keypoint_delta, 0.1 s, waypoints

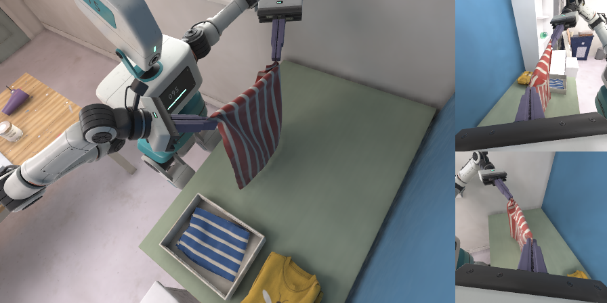R -150 531 395, 68 64 36, 47 0 -88, 2. L 32 573 646, -18 41 -90, -98 0 20, 2. Base. Camera 1004, -17 85 50, 98 20 0

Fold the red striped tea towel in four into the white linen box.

R501501498501498499497498508 L502500499502500501493500502 B500500500
